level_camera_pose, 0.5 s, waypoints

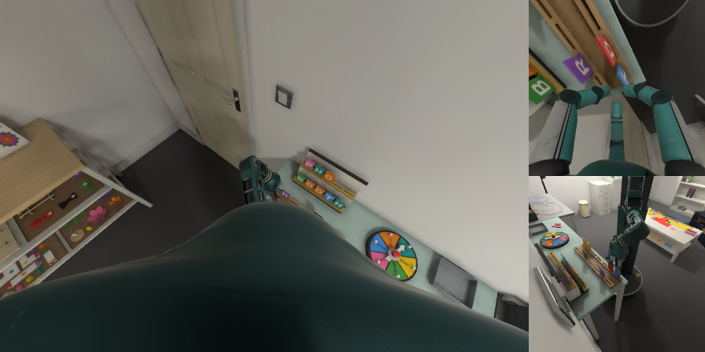R 27 792 338, 5 100 5, -99 4 16, 23, tips 0 -20 153, 17 10 153, -17 10 153. Base. Camera 1717, 0 89 47, 100 0 0
R507698335505600505401504516023t500500500i500500500m500500500 B500500500

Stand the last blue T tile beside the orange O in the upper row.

R505699334504600505401503516023t500501500
